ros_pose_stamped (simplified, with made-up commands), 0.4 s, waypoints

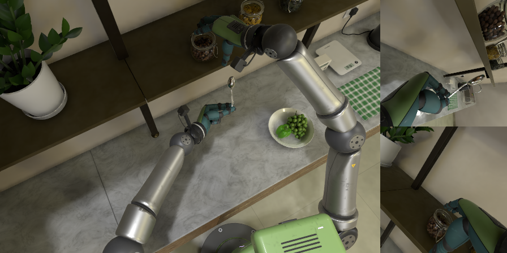R 625 -39 1601, 38 21 -90, 84 32 43, 96, tips 15 -13 123, 21 106 124, 4 106 125, -12 107 121, -28 104 102. L 516 -66 1407, -11 -99 -4, -86 7 51, 0, tips 15 -39 124, 24 -51 126, 5 -52 124, -10 -43 56, -22 -42 51. Camera 148 189 2173, 42 -12 -90, -38 -93 -5
right_pose: {position: {x: 0.6252, y: -0.0388, z: 1.6008}, orientation: {x: 0.546, y: 0.807, z: 0.200, w: 0.102}}
right_gripper: {position: 0.0960}
right_thumb: {thumb_x: 0.0147, thumb_y: -0.0127, thumb_z: 0.1227}
right_index: {index_x: 0.0214, index_y: 0.1057, index_z: 0.1242}
right_middle: {middle_x: 0.0043, middle_y: 0.1064, middle_z: 0.1255}
right_ring: {ring_x: -0.0120, ring_y: 0.1072, ring_z: 0.1215}
right_little: {little_x: -0.0283, little_y: 0.1042, little_z: 0.1024}
left_pose: {position: {x: 0.5155, y: -0.0656, z: 1.4066}, orientation: {x: 0.606, y: -0.390, z: 0.312, w: 0.619}}
left_gripper: {position: 0.0000}
left_thumb: {thumb_x: 0.0153, thumb_y: -0.0388, thumb_z: 0.1244}
left_index: {index_x: 0.0240, index_y: -0.0509, index_z: 0.1258}
left_middle: {middle_x: 0.0052, middle_y: -0.0517, middle_z: 0.1237}
left_ring: {ring_x: -0.0098, ring_y: -0.0432, ring_z: 0.0556}
left_little: {little_x: -0.0220, little_y: -0.0415, little_z: 0.0510}

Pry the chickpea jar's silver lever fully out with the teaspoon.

right_pose: {position: {x: 0.6487, y: -0.0254, z: 1.5915}, orientation: {x: 0.648, y: 0.729, z: 0.183, w: 0.122}}
right_thumb: {thumb_x: 0.0148, thumb_y: -0.0126, thumb_z: 0.1227}
right_index: {index_x: 0.0215, index_y: 0.1054, index_z: 0.1238}
right_middle: {middle_x: 0.0045, middle_y: 0.1064, middle_z: 0.1255}
right_ring: {ring_x: -0.0120, ring_y: 0.1074, ring_z: 0.1214}
right_little: {little_x: -0.0286, little_y: 0.1045, little_z: 0.1023}
left_pose: {position: {x: 0.5156, y: -0.0656, z: 1.4066}, orientation: {x: 0.606, y: -0.390, z: 0.312, w: 0.619}}
left_gripper: {position: 0.0003}
left_thumb: {thumb_x: 0.0196, thumb_y: -0.0637, thumb_z: 0.1134}
left_index: {index_x: 0.0219, index_y: -0.0454, index_z: 0.1236}
left_middle: {middle_x: 0.0053, middle_y: -0.0426, middle_z: 0.1183}
left_ring: {ring_x: -0.0099, ring_y: -0.0434, ring_z: 0.0553}
left_little: {little_x: -0.0215, little_y: -0.0409, little_z: 0.0511}
